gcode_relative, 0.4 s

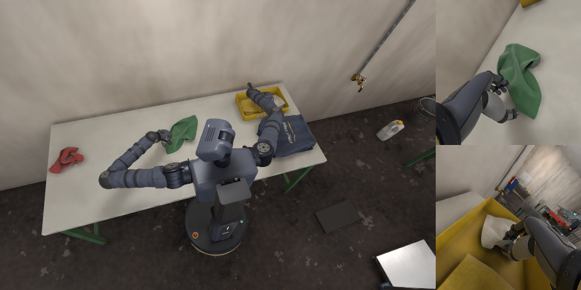R 625 -563 850, -2 -35 -94, 1 -94 35, 2, tips 11 40 122, 21 56 124, 5 58 125, -13 53 121, -27 55 109. L 441 238 874, -2 1 -100, -82 58 2, 49, tips 14 -15 124, 21 -79 125, 4 -79 125, -13 -79 122, -28 -81 109. Base. Camera -368 184 2170, 47 -18 -87, -28 -96 5

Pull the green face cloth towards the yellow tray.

T1 G91 G1 X0.9 Y7.0 Z-5.4 A0.0 B-0.6 C0.0 S0.2
T2 G91 G1 X0.0 Y0.0 Z0.0 A0.0 B0.0 C0.0 S49.2
